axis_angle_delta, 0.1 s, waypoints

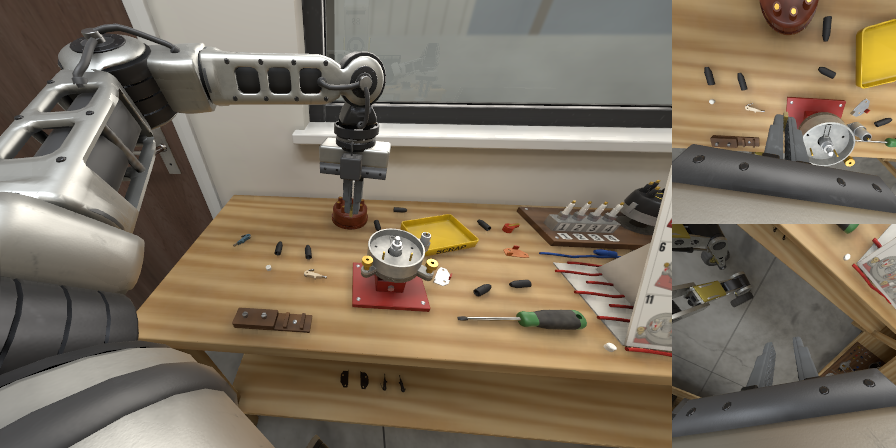R 330 -300 187, 0 0 -100, 98 -21 0, 26. L 434 227 161, 0 0 -100, 35 -94 0, 5. Base. Head 34 38. Camera 112 48 403, 65 44 -61, 56 -83 0

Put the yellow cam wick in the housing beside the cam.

right position: 0.0 0.0 0.0; rotation: -0.16 -0.05 0.99 0.6
left position: 0.5 -5.3 0.0; rotation: -0.06 -0.04 1.00 6.5; gripper: 0.0
base: 0.0 0.0 0.0
